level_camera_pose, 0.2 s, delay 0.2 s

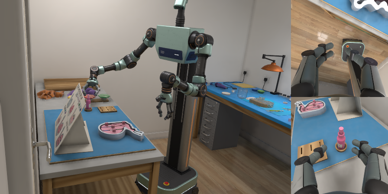R -374 565 1877, 4 56 -83, -100 -2 -7, 64, tips 0 -41 146, 12 40 147, -12 40 147. L 153 544 1456, 0 100 0, -68 0 73, 30, tips 0 24 146, 12 -23 147, -12 -23 147. Base. Camera 691, 2 29 96, 100 -8 0
R407641719504556417400498493064t500500500i500500500m500500500 L538636614500600500432500573030t500500500i500500500m500500500 B500500500

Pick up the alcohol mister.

R405645715505554416400500495064i500501500 Lt500501500
